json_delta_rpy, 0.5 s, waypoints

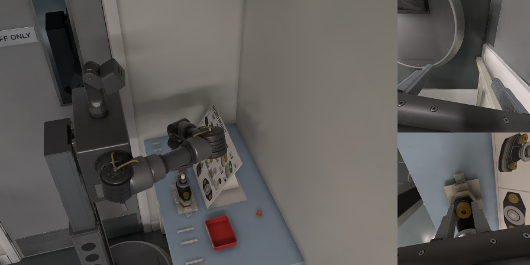R 337 56 943, 0 -1 -100, 100 0 0, 29. L 71 275 587, 9 0 -100, 21 98 2, 110. Camera 113 -1164 2381, 18 71 -68, 97 -26 -1

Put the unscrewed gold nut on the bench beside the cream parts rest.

{"right": {"position": {"x": 0.3, "y": -1.0, "z": 0.1}, "rotation": {"roll": 0.3, "pitch": 0.1, "yaw": 0.0}, "grip": 0.12}, "left": {"position": {"x": 0.2, "y": -0.2, "z": 0.3}}}
